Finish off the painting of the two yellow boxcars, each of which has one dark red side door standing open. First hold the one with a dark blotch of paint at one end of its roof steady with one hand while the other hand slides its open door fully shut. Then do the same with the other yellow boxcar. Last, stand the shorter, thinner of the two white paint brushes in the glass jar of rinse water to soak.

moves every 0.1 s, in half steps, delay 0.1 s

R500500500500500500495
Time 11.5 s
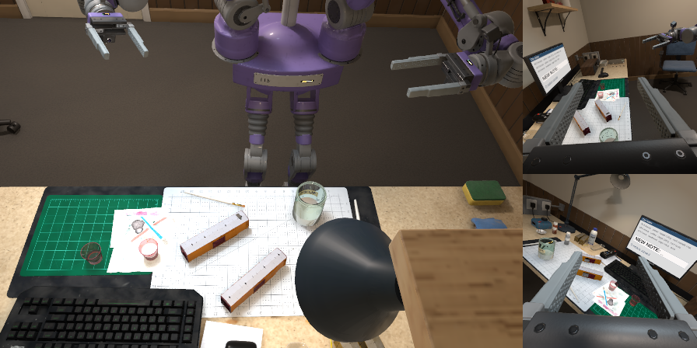C552 R432645442553507415419473448080e476584523 L578627408401507486486504599080e595592505

R503508494502500502500 L494506497500498498500
R510518483506502501487 L485516494501498496497
R520536465512504502500 L468534488505496491500
R529554446521506505486 L451554480506492487494
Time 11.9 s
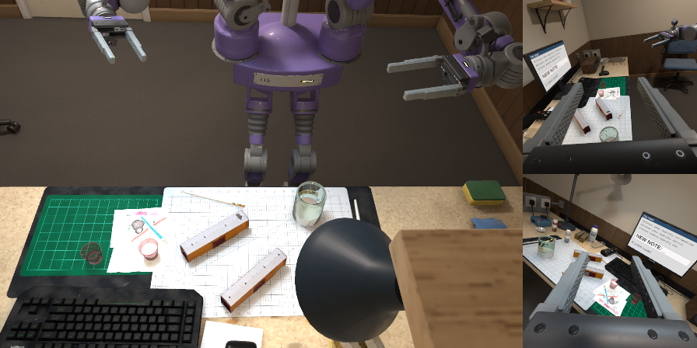C552 R434648439552510415419474447062e476584523 L576630407402509485485504599079e594592505

R538568434525508507500 L438566476508488485500
R541574430527508506486 L432572475508488483500
R541576428527508506500 L430574473509488481500
R539576428527508506485 L430576473509488481495
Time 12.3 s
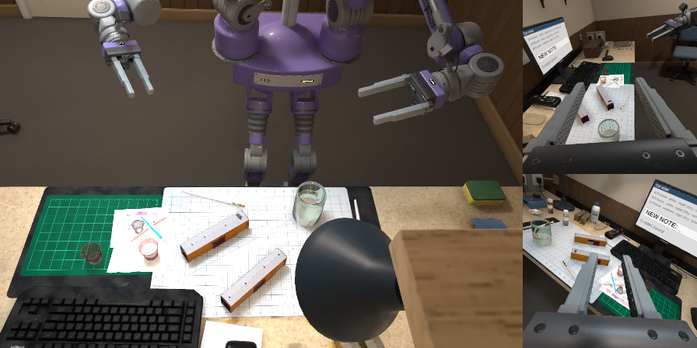C552 R442662425547528416417480447035e478584520 L562644402405521478477500597074e591591505

R541578428529508508500 L430576473509488481500
R541576428529508508488 L432576473508488481500
R541576430529510506500 L432576475508488481500
R541576430527510506493 L432574475509486481495
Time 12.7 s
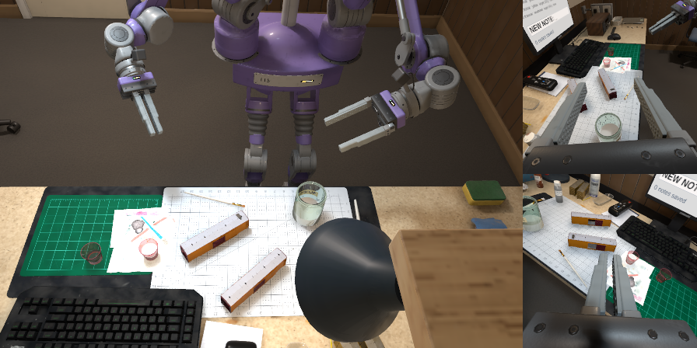C552 R450679409541547422415487448007e477586514 L547661396411536472469498595069e586591504

R541576430527508508500 L432574475509486481500
R539574430529508508500 L432576475509488481500
R539574430529508506500 L432574475509488481500
R541574430527508506500 L432574475508488481500
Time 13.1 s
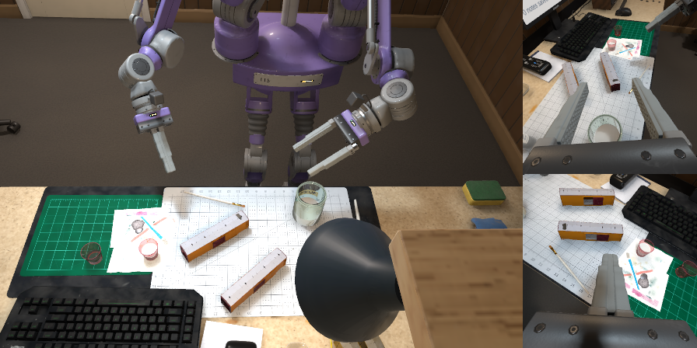C552 R459695394534564431413494452000e477591503 L532677391420550467460497592064e581593499

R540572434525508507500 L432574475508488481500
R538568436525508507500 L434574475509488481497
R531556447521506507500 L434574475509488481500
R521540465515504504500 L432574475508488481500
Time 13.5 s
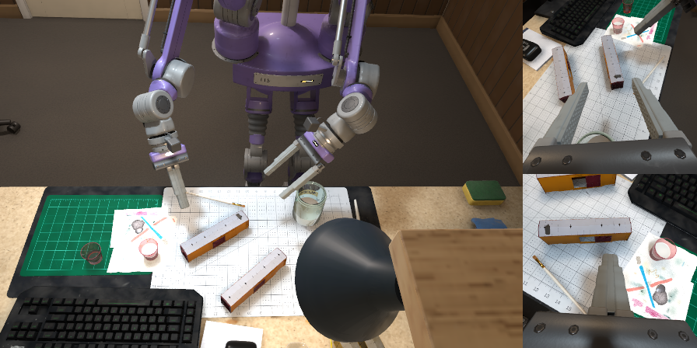C552 R467711379527577443410499456000e477599490 L517693386431563464452497588063e575598493

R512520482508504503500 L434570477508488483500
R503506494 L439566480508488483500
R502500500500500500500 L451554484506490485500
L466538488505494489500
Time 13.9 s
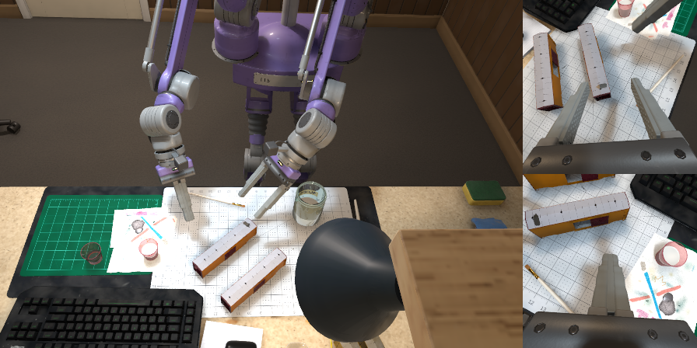C552 R469714376524581447409500458000e478603485 L503708381443573462444499583061e566606485

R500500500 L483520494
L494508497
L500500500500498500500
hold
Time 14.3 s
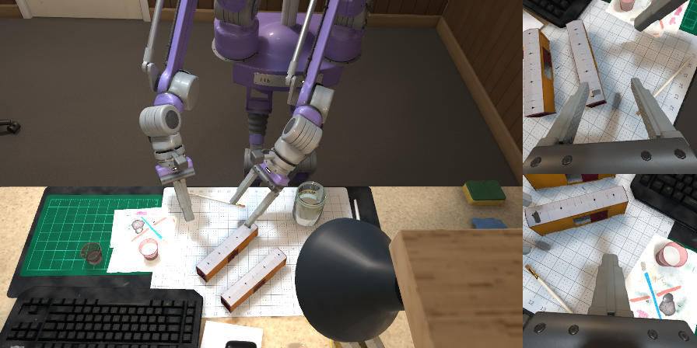C552 R469714376525581447409500458000e478603485 L500712380446575462443500582061e562610482

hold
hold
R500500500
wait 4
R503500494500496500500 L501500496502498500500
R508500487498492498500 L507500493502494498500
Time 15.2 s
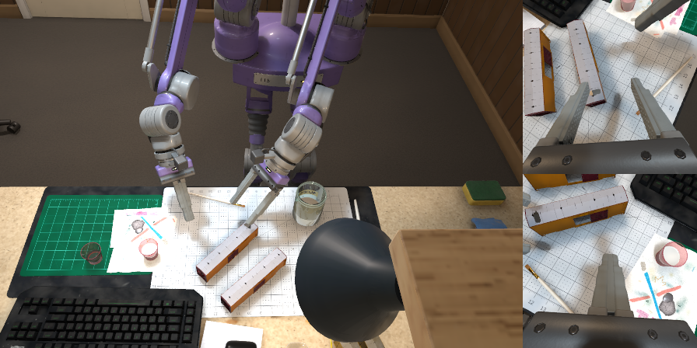C552 R469714376525581447409500458000e478603485 L500712380446575462442500582061e562609483

R517500474496486497500 L513500488501486496500
R523498465493482495500 L516498484503482496500
R525498460493480495500 L518498481505480495500
R525498462494480497500 L518500481505480495500
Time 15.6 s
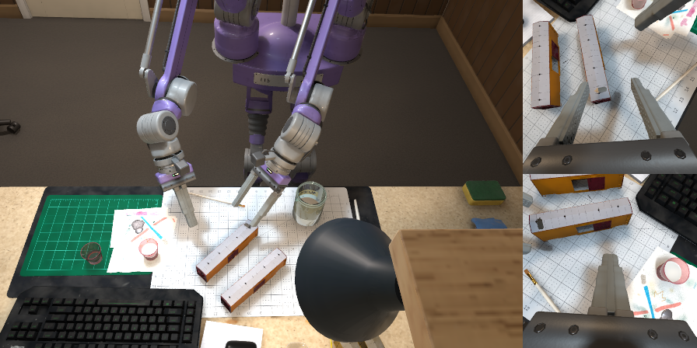C552 R472714371532579447414500449000e477607481 L502711377452577459435500576061e562609483

R518498471496484497500 L514500486503484496500
R512500482496490497500 L509498493502490498500
R505500491498494498500 L504498497
L502500500500498500500
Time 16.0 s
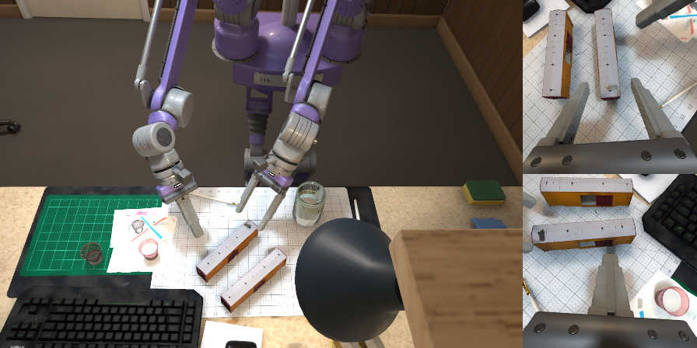C552 R476714364540576448420500440000e476611477 L505711374459580456427500568061e562609483

hold
L500500500
R500500500
R504508497 L498510498
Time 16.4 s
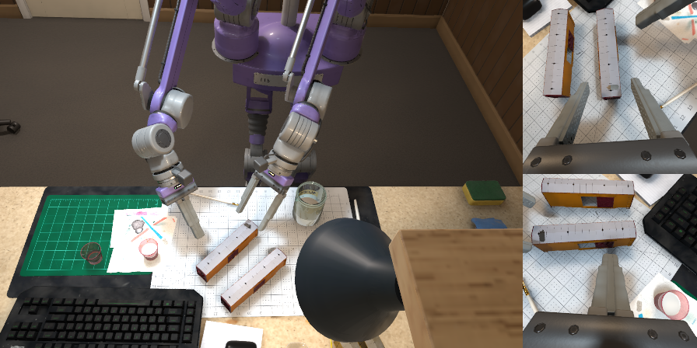C552 R476714364540576449421500439000e476612477 L505711374459580456426500568061e562609483

R507518495 L495522495500500498493
R511530488500502500500 L493538491
R514538484 L493548491500500500491
R516536486 L493550491
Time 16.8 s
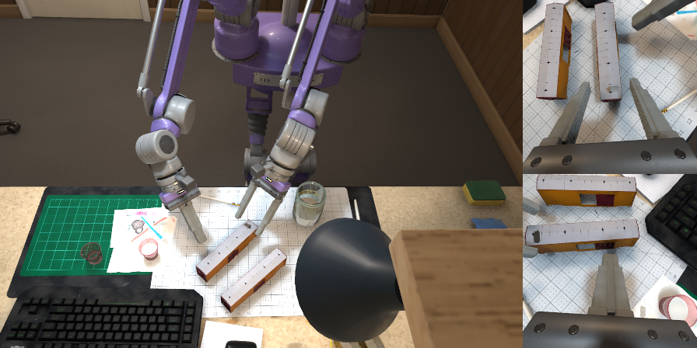C552 R478719362540576448421500439000e476614475 L504717373460580456426500568052e560612481

R516528488 L495542491
R511518490 L495530495
R505512493 L497518496
hold
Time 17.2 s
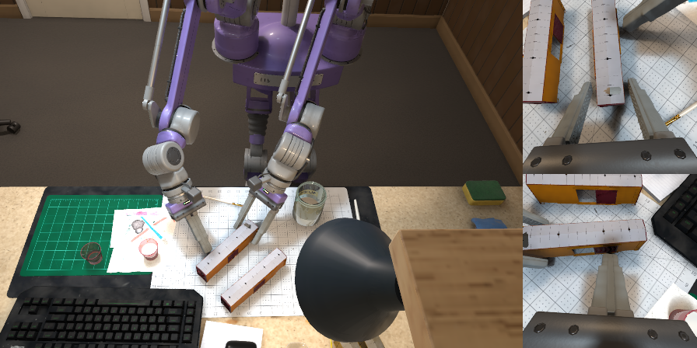C552 R481724360540576448421500439000e477619472 L503725371459580456426500568052e559618477

R502502500 L500502500
L500500500500500500478
hold
hold
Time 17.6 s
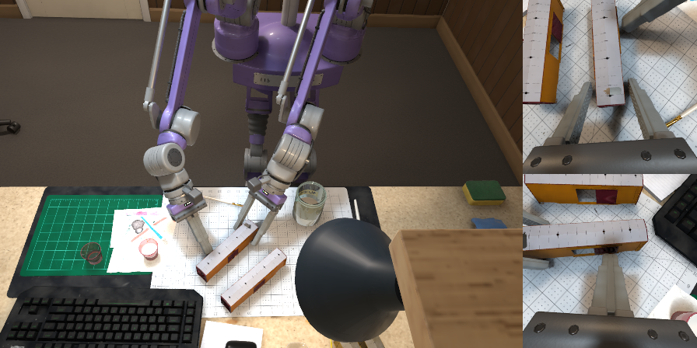C552 R481725359540576448421500439000e477619471 L503726371460580456426500568047e558619476

hold
hold
R503500496
R507500493 L500500500500500500496
R509500495
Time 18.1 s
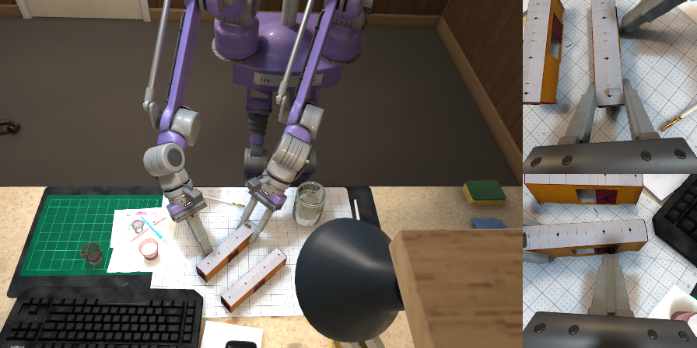C552 R481725359540576448421500439000e477619471 L503726371460580456426500568033e558619476

R508500499
R511500505
R514500512 L498500502500500500500
R519500518
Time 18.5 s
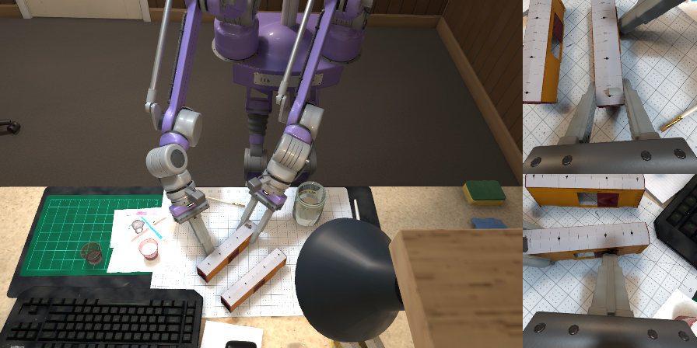C552 R483725359540576448421500439000e478619471 L503726371460580455426500567033e558619476

R521500521
R521500521
R519500520
R514500514
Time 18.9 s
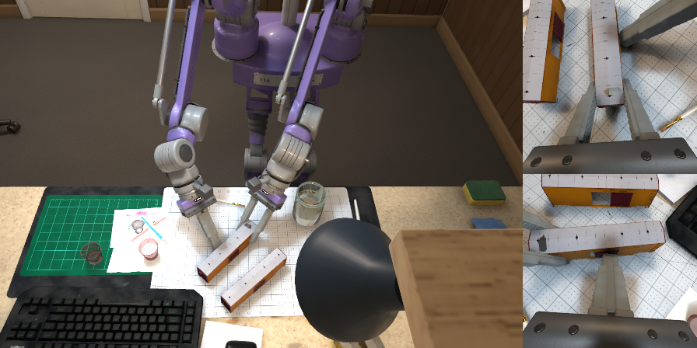C552 R487725363540576448421500439000e480616473 L503726371460580455425500567033e558619476

R509500509
R503500508
R495498509
R487490512
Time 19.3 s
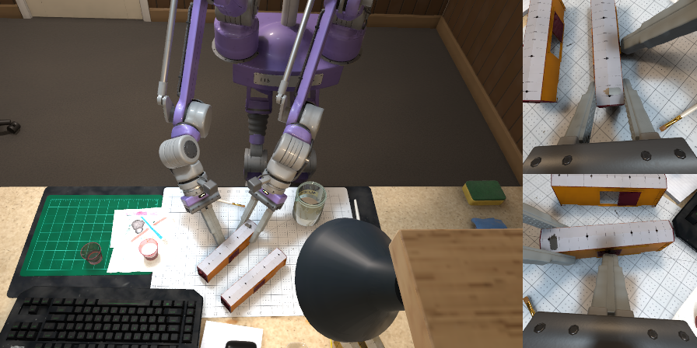C552 R489725366540576448420500439000e480615474 L503726371460580455426500567033e558619476

R484484514
R489486510
hold
R500500500
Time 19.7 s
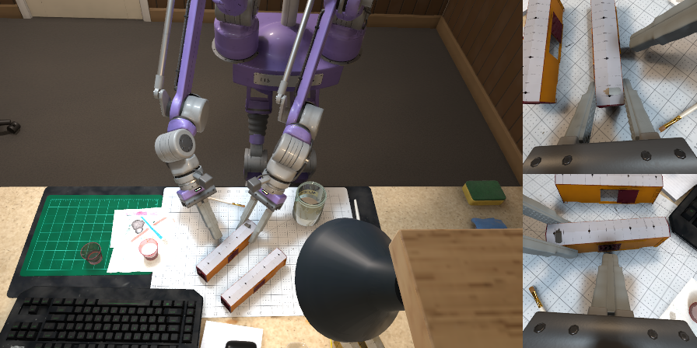C552 R486722368540576448421500439000e480612476 L503726371460580456426500567033e558619476

hold
L500500500500500500518
hold
hold
hold
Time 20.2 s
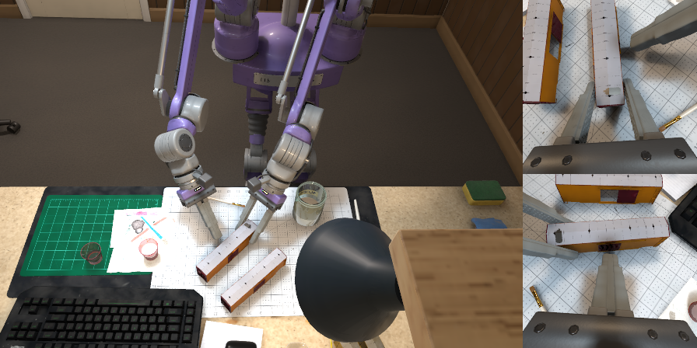C552 R486722368540576448421500439000e480612476 L503726371460580456426500567046e558619476

R498498500 L500498500
R497490504 L502486500
R497478504 L504472501
R497466496500502500500 L510454501
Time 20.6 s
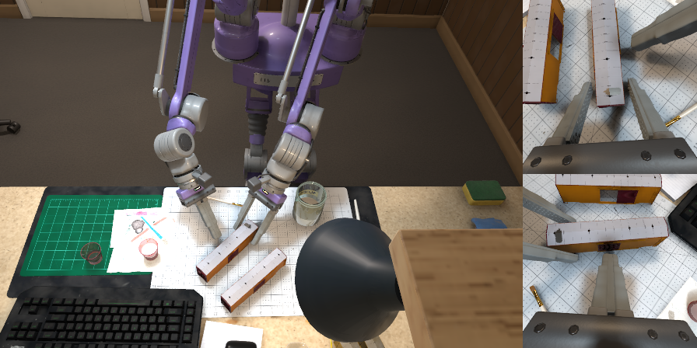C552 R486721368540576448421500439000e479612476 L503725371460580456426500567051e558618477

R502462484502502502500 L519444493500502500507
R512472458504504503500 L539450473500504500500
R523486434505506505500 L554466452500506500509
R528496422505506505500 L566482439500508500500
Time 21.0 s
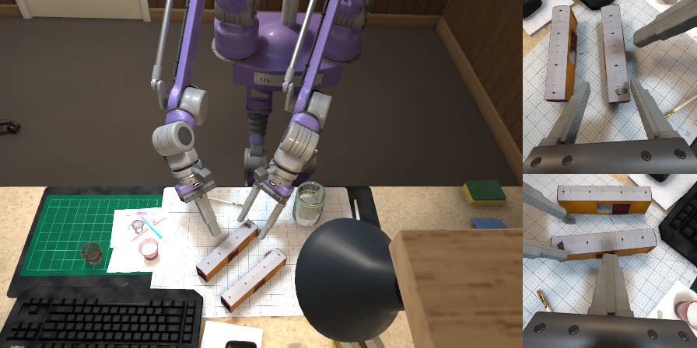C552 R487714364538577449420500441000e481610478 L507714369459580456427500568058e562613479

R528500424504506503500 L566490437500508500500
R522502440504506503500 L552496451498506500500
R515502462 L534496467498504500500
R506500483500502502500 L516498486
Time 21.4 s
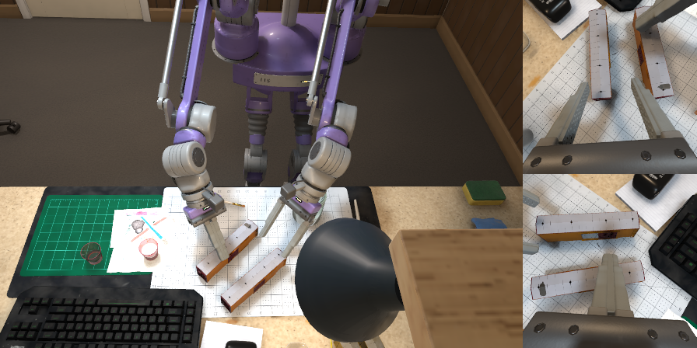C552 R492714349533580451417500444000e484618471 L520711357457580458431500572061e567619474

L505500495
L500500500
R500500500
L500502500
R503508496 L498510498
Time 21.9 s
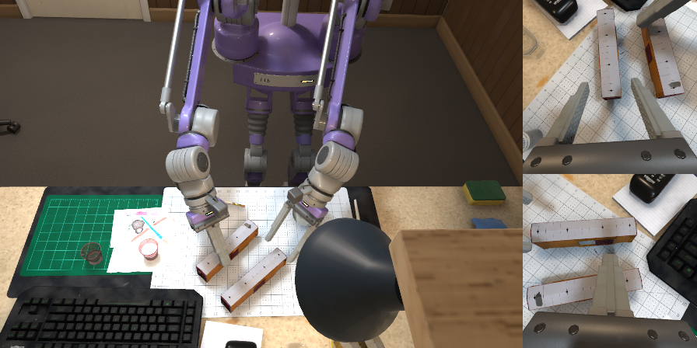C552 R493714347532581451417500445000e484620470 L522711355457580458431501573061e568620473

R507518491 L496522497500500500493
R512528486 L493536493
R514536484 L491548491500500502491
R514536484 L491550491
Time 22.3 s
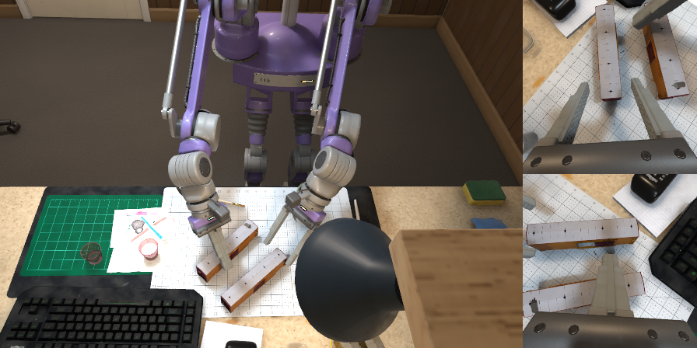C552 R494717345532581451417500445000e485623468 L522716354457580458431501573059e567623471

R514530486 L493542493500498500500
R511520490 L495530495
R505512495 L497518496
R502504498 L498508498
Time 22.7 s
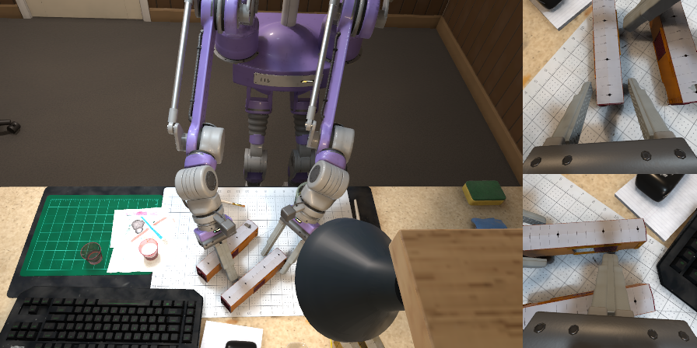C552 R497724342532581451417500445000e486628465 L520725352456580458431500572052e566629468

hold
hold
L500500500500500500478
hold
hold
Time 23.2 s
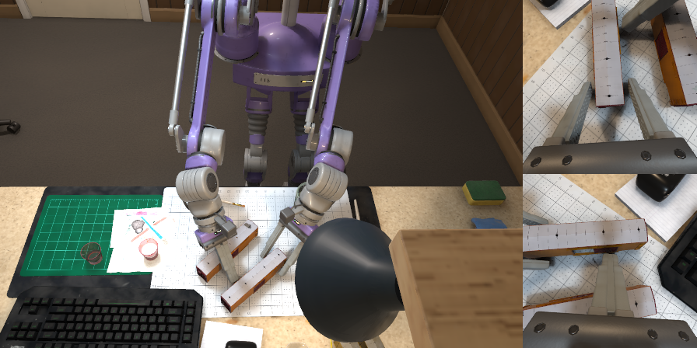C552 R497724342532581451417500445000e486629464 L520726352457580458431500572052e566630468

hold
hold
hold
R502500500 L500500500500500500496
R505500495
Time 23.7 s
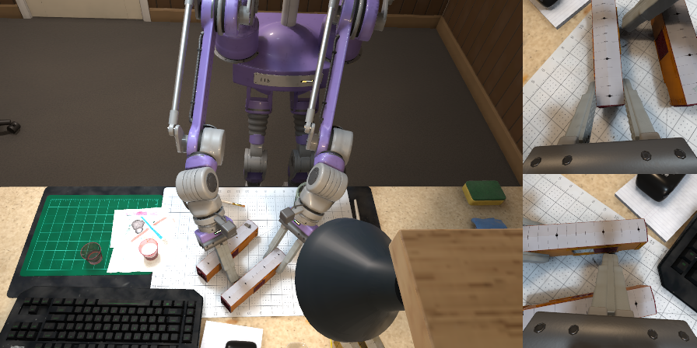C552 R497724342532581451417500445000e486629464 L520726352457580458431500572033e566630468

R507500493
R507500493
R508500497
R511500505
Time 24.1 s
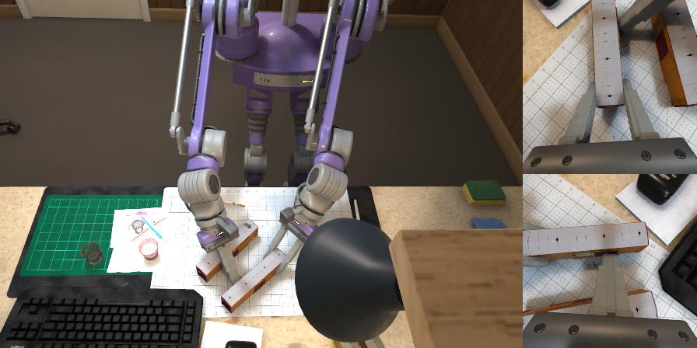C552 R498724340532581451417500445000e486630464 L520726352457580458430500572033e566630468

R514500512
R518500516
R523500519
R523500521
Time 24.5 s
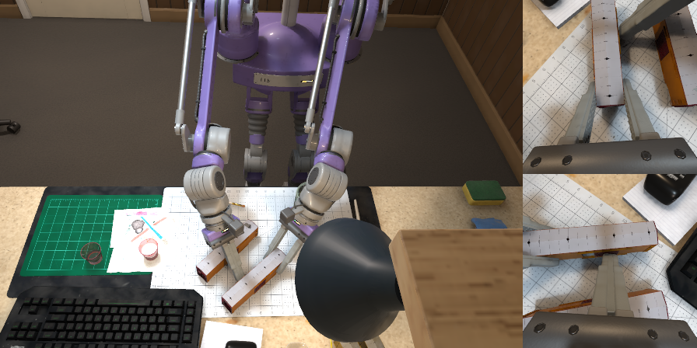C552 R501724343532581451417500445000e487628465 L520726352457580458430500572033e566630468

R521500519
R516500512
R509500507
R503500508
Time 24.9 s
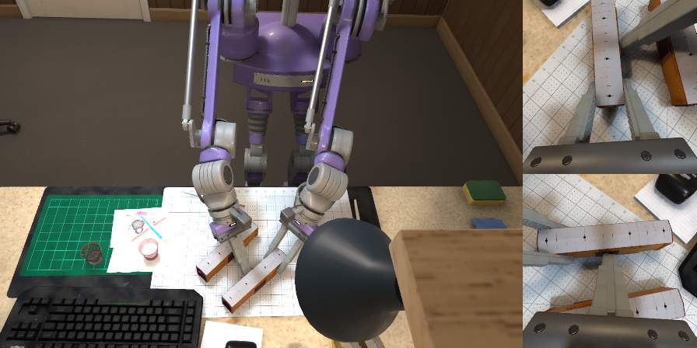C552 R505724347532581450416499445000e489624466 L520726352457580458430500572033e566630468

R497498510 L498500500
R490490513
R486484514
R489488510
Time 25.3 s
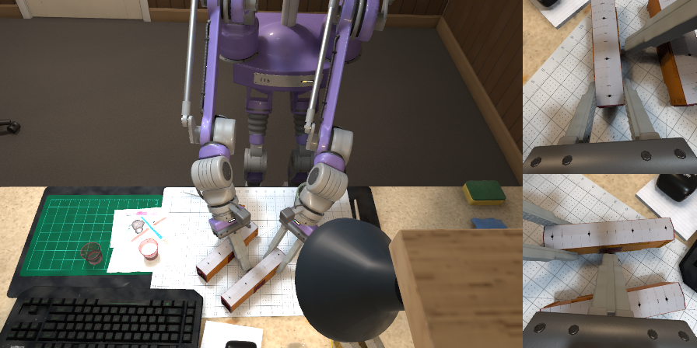C552 R504723349532581451417500445000e489622468 L520726352456580458431500572033e566630468

R496496503
hold
hold
L500500500500500500518
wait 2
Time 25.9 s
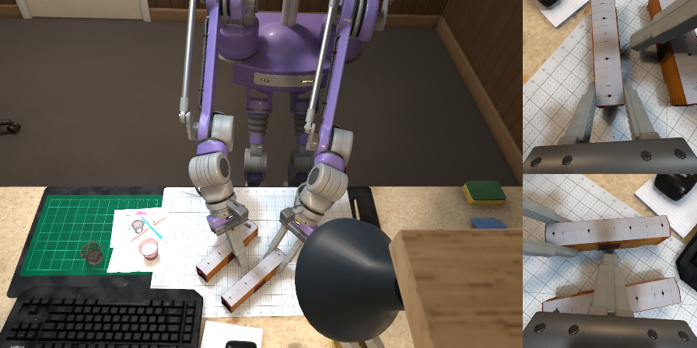C552 R503722350532581451417500445000e488621469 L520726352456580458431500572033e566630468

hold
hold
hold
R500498500 L500498500
R498488502 L502488502
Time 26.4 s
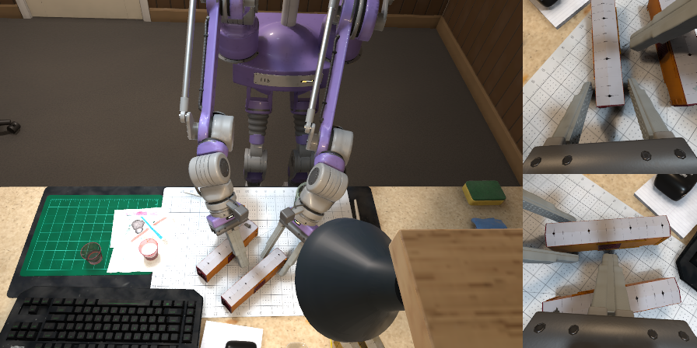C552 R503722350532581451417500445000e488621469 L520726352456580458431500572051e566630468

R495476507502498500510 L503474504
R485466520500494500506 L509456505
R475462536500490500510 L515440508500500500506
R463472557500482498500 L532432514
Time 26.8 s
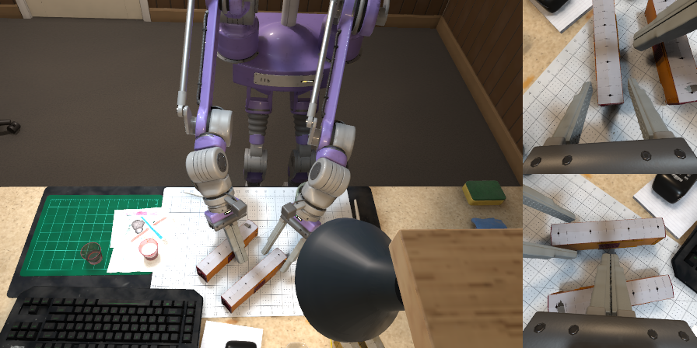C552 R502717352533581452418500443008e488617471 L520720352456580458431500572051e567627470

R453486573500472500515 L547432518500500500511
R448498582500466500500 L561438522
R445504584502464500508 L572442523500500500507
R441506587502464500500 L578442524
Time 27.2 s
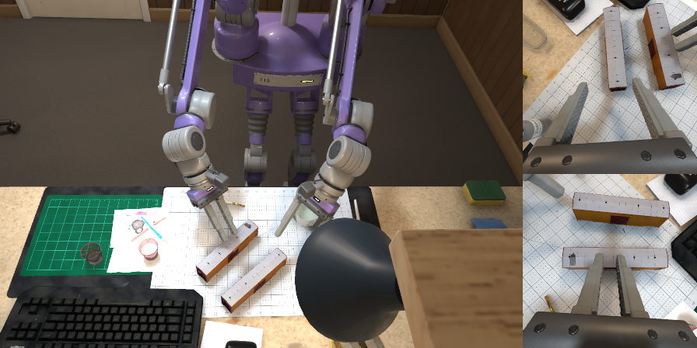C552 R492714366541581458429499429018e482610477 L530706356457580458431500572065e571616476

R441506589502464500504 L580442526500500500506
R442506591502464500500 L578442526
R441506589502464500500 L578442524
R443506584502464500500 L578444524
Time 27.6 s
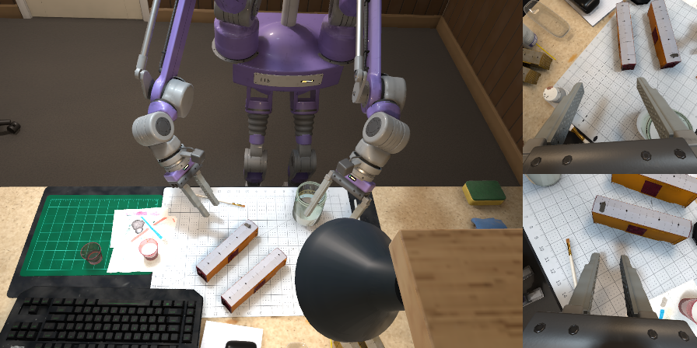C552 R480715386551581471450500413030e476607482 L547693361457580458431500572078e578606483

R448506578502468500500 L578444524
R461506558502476500500 L574446524
R475504538502484500500 L565452521
R486502518 L549464516
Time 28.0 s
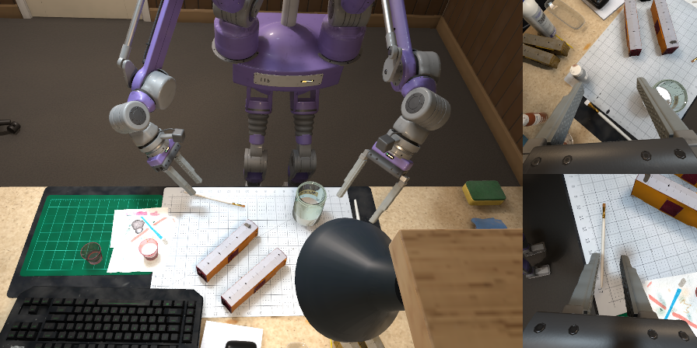C552 R470716402557581483471500404030e470606484 L564681366457580458431500572078e584599491

L532478510
L517490504
R500500500500498500500
R500500500
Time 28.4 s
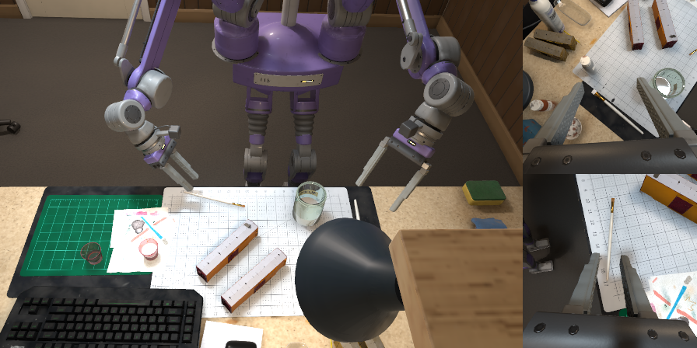C552 R468716404557581485474501404030e469606485 L572676369457580458431500572078e586597494

hold
R502502500
R504510499
R504520499500502502494
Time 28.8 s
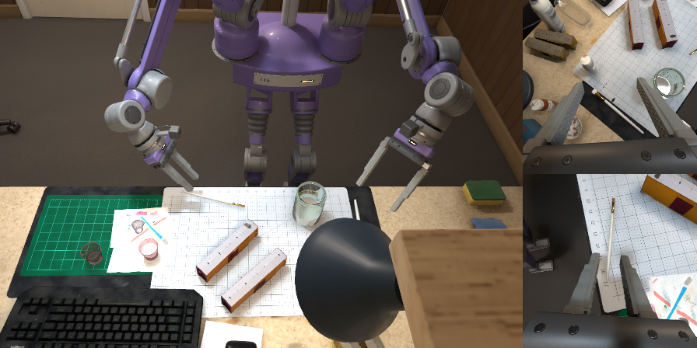C552 R469716404557581486475501403030e469606485 L572676369457580458431500572078e586597494

R506532497
R510540497500502500494
R510538497
R508532499
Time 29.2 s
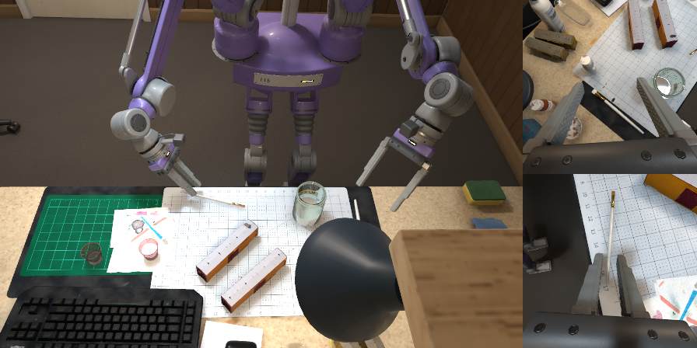C552 R470723404557581485473501404020e469609482 L572676369457580458431500572078e586597494

R506522499498500502500
R504514499
R502506500500500500500
hold
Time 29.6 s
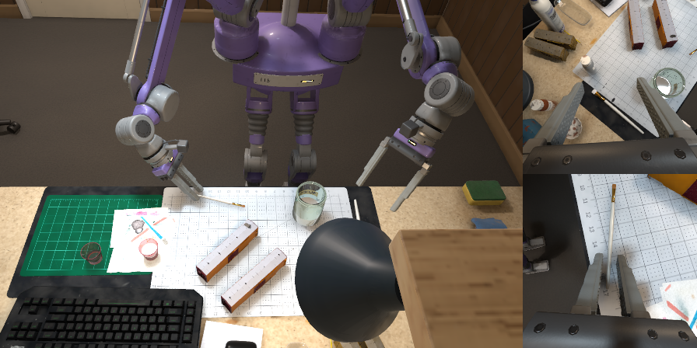C552 R471728404556581484473500404020e469611480 L572676369457580458431500572078e586597494

R500500500
R500500500500500500480
hold
hold
hold
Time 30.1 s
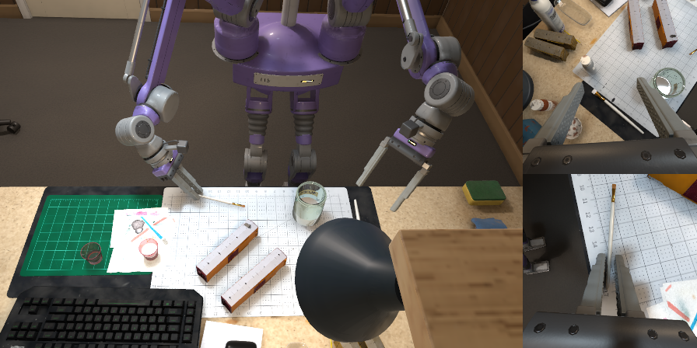C552 R471728403556581484473500404006e468612479 L572676369457580458431500572078e586597494

R500498500
R500490500
R502476500
R508458499497496504500
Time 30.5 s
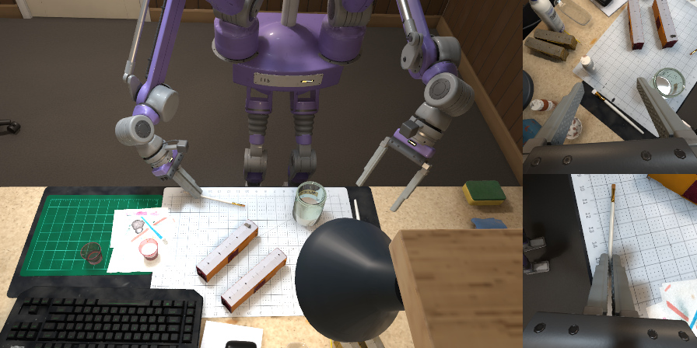C552 R471727403556581484473500404004e469611480 L572676368457580458431500572078e586597494

R518446496493492509500
R527440494490486513500
R535440491486480518500
R543442488485478520500
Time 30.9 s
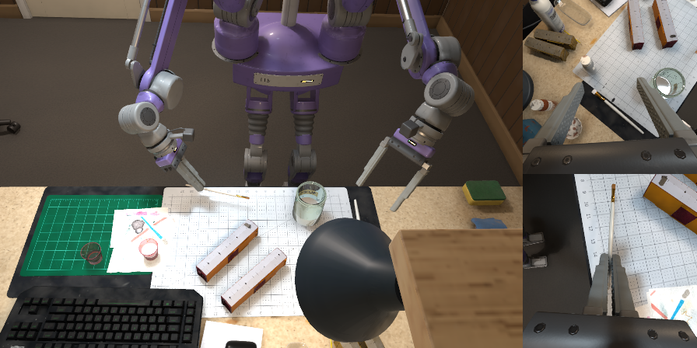C552 R475716403552584484479494402004e474604486 L572676369457580458431500572078e586597494

R545444488483478522500
R545444488483478522500
R543446488483478521500
R543450486483478521500
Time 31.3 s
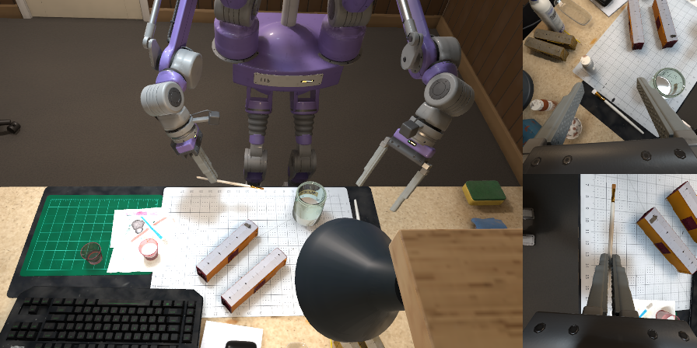C552 R484704400540590482498481402004e482595494 L572676369457580458431500572078e586597494

R545454486483478522500
R545456486483476522500
R545456486483476522500
R545458486483478521500
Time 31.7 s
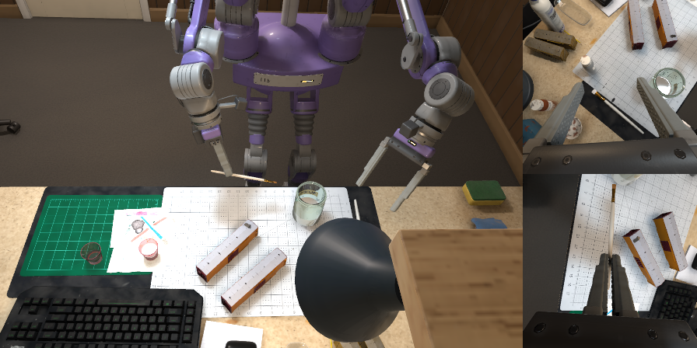C552 R493693397529593477519471406004e488590502 L572676369457580458431500572078e586597494

R545460486483478521500
R543464486483478522500
R545466486483478522500
R545466486483476522500
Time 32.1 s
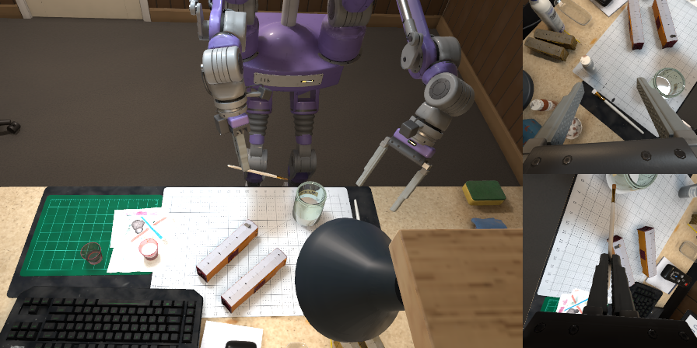C552 R503685394518593469540465415004e492587508 L572676369457580458431500572078e586597494

R545468486483476522500
R545472486483478521500
R545474486483478521500
R546476486483476522500
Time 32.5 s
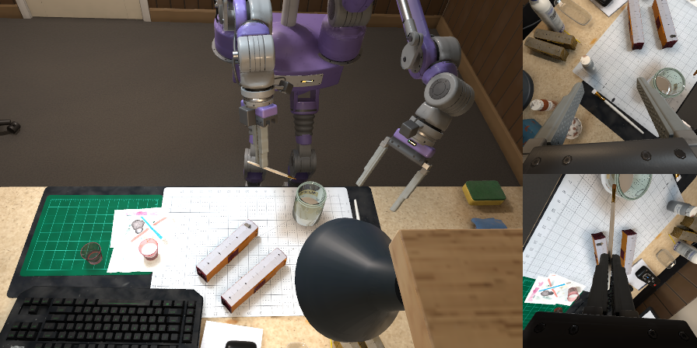C552 R512678390508591460560463428004e494586512 L572676369457580458431500572078e586597494

R546478486483476522500
R546480486483478522500
R545482486483478521500
R543484486485478520500
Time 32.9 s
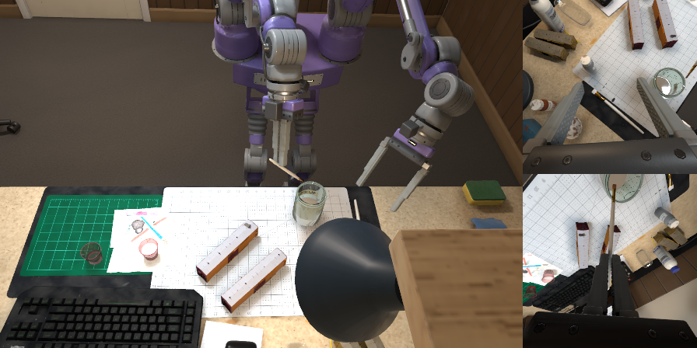C552 R522673387501586450577467445004e497585513 L572676369457580458431500572078e586597494

R541486486486480518500
R531490490488486514500
R519494493491490509500
hold
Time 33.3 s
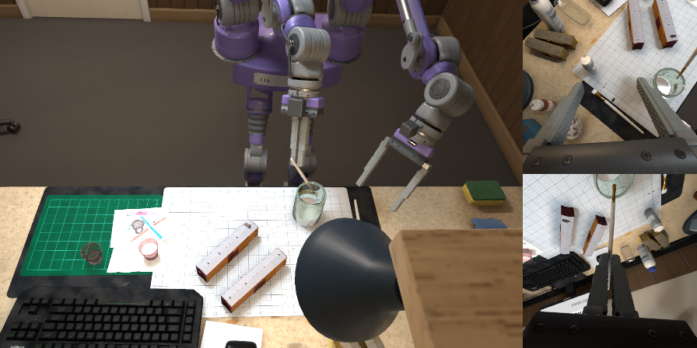C552 R531670384497581441587473459004e498586513 L572676368457580458431500572078e586597494

R502500500
hold
hold
R502516502
R506536503
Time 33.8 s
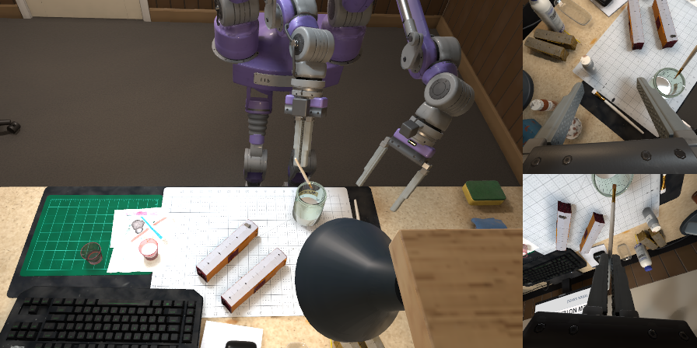C552 R532670384497580440589474462004e499586513 L572676369457580458431500572078e586597494

R511558507500500502500
R513572508
R515580510
R516578512
